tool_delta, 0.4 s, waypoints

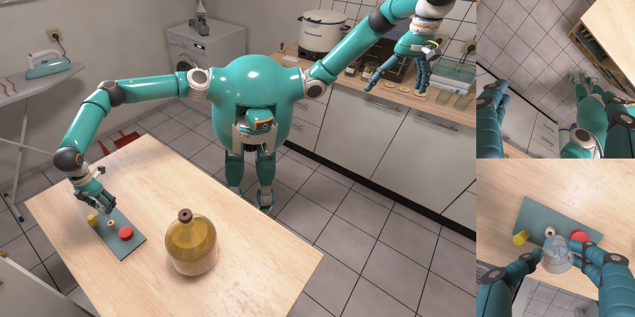R -474 725 500, 2 100 1, 98 -2 -21, 32, tips 0 -25 145, 12 24 146, -12 25 146. L 445 342 644, 0 100 0, -100 0 -2, 126, tips 0 75 145, 12 -74 147, -12 -74 147. Base. Camera 1668, 0 70 72, 100 0 0

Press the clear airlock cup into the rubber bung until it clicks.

R491609402499500500485t500526488i500479493m500477492 L500500500 B500500500
